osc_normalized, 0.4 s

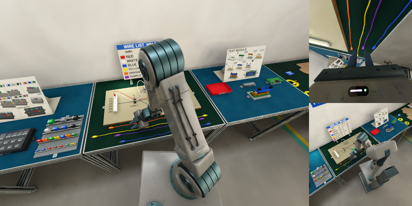R 337 307 941, -7 66 -75, -88 -39 -26, 22. Base. Camera 0 152 1605, 62 2 -78, 3 -100 0

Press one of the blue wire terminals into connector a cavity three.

[-0.293, 0.050, -0.134, 0.073, 0.335, -0.248, 0.60, 0.000, 0.000, 0.000]
